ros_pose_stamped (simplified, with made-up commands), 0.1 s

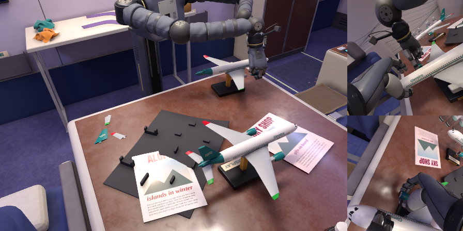R 635 52 832, -31 27 -91, 78 -48 -40, 20, tips 15 27 124, 24 61 126, 6 63 125, -10 43 56, -22 42 51. L 575 127 875, 34 -26 -90, -82 40 -42, 53, tips 15 -13 124, 24 -81 125, 6 -81 125, -10 -40 66, -21 -39 60. Base. Camera 1138 -937 1444, -58 52 -62, 70 71 -7
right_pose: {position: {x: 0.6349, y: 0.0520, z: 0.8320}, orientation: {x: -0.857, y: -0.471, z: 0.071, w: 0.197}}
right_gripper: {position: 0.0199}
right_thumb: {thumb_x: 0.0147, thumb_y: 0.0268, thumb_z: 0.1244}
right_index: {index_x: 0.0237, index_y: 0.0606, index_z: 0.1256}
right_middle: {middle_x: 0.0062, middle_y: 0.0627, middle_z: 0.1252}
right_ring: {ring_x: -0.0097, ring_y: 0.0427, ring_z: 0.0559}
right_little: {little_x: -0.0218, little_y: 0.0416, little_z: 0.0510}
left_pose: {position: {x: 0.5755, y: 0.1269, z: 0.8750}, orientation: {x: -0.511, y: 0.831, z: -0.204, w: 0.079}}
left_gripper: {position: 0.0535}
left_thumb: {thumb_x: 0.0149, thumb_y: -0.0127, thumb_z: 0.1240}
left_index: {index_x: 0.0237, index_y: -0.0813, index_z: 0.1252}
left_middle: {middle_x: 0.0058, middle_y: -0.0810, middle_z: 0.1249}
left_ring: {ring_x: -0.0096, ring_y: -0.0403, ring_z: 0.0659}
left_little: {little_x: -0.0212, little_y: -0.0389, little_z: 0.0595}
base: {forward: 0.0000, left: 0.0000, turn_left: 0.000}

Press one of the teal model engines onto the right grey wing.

right_pose: {position: {x: 0.6322, y: 0.0472, z: 0.8261}, orientation: {x: -0.857, y: -0.471, z: 0.072, w: 0.197}}
right_gripper: {position: 0.0049}
right_thumb: {thumb_x: 0.0159, thumb_y: 0.0359, thumb_z: 0.1224}
right_index: {index_x: 0.0230, index_y: 0.0558, index_z: 0.1242}
right_middle: {middle_x: 0.0061, middle_y: 0.0606, middle_z: 0.1243}
right_ring: {ring_x: -0.0098, ring_y: 0.0429, ring_z: 0.0558}
right_little: {little_x: -0.0211, little_y: 0.0408, little_z: 0.0517}
left_pose: {position: {x: 0.5754, y: 0.1267, z: 0.8751}, orientation: {x: -0.511, y: 0.831, z: -0.204, w: 0.079}}
left_gripper: {position: 0.0539}
left_thumb: {thumb_x: 0.0150, thumb_y: -0.0124, thumb_z: 0.1240}
left_index: {index_x: 0.0237, index_y: -0.0811, index_z: 0.1252}
left_middle: {middle_x: 0.0058, middle_y: -0.0811, middle_z: 0.1249}
left_ring: {ring_x: -0.0096, ring_y: -0.0404, ring_z: 0.0655}
left_little: {little_x: -0.0210, little_y: -0.0388, little_z: 0.0596}
